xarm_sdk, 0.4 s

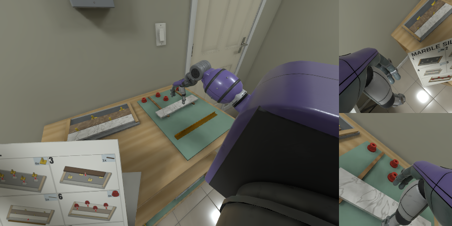R 487 -516 81, 3 0 -100, 98 -19 3, 73, tips 15 3 125, 24 91 126, 7 91 125, -10 40 66. L 559 293 423, -37 21 -91, -79 44 42, 30, tips 15 -24 125, 23 -69 125, 6 -69 125, -10 -40 66. Base. Head -49 41. Camera 154 -63 459, 50 -56 -66, -75 -66 0
right.set_servo_cartesian([487.1, -515.9, 81.5, 178.4, -0.1, 78.8])
right.set_gripper_position(650)
right.move_thumb(14.7, 2.5, 124.9)
right.move_index(24.1, 90.9, 125.6)
right.move_middle(6.6, 91.0, 125.2)
right.move_ring(-9.9, 40.4, 66.0)
left.set_servo_cartesian([558.8, 292.5, 423.1, 154.9, 0.0, -119.2])
left.set_gripper_position(264)
left.move_thumb(15.2, -24.4, 124.6)
left.move_index(23.4, -69.1, 124.9)
left.move_middle(5.9, -69.2, 125.2)
left.move_ring(-10.1, -40.2, 65.8)
base.move(0.0, 0.0, 0.0)
head.move(-48.6, 41.3)

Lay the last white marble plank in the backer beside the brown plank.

right.set_servo_cartesian([487.9, -525.3, 43.9, 178.7, 0.3, 78.9])
right.set_gripper_position(653)
right.move_thumb(14.7, 2.3, 124.9)
right.move_index(24.1, 91.0, 125.6)
right.move_middle(6.6, 91.2, 125.2)
right.move_ring(-9.9, 40.6, 65.5)
left.set_servo_cartesian([558.6, 292.5, 423.5, 154.9, 0.0, -119.2])
left.set_gripper_position(263)
left.move_thumb(15.4, -24.1, 124.7)
left.move_middle(5.9, -69.4, 125.8)
left.move_ring(-10.1, -40.2, 65.9)
head.move(-48.4, 41.3)
